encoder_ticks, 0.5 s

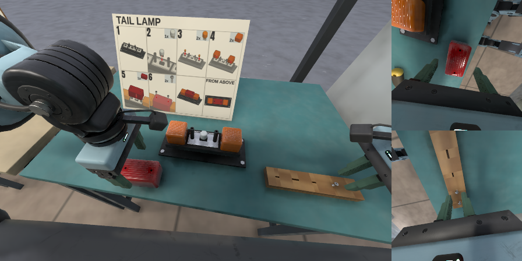R joints 144 82 -101 139 100 -94 -27, 343 -335 69, 1 0 -100, 100 -9 1, 23. L joints 143 45 -96 137 -74 85 -1, 344 157 83, 0 0 -100, -100 3 0, 85. Torso joints 331. Base. Head 4 52. Camera 214 5 384, 61 4 -79, 6 -100 0
3684,2976,904,3628,3181,974,1738,23,3670,2554,953,3605,1206,3016,2037,85,331,0,0,2048,2089,2639

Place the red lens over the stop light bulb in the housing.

3683,2976,903,3629,3179,975,1739,23,3654,2553,941,3611,1181,3009,2051,85,331,0,0,2048,2089,2639
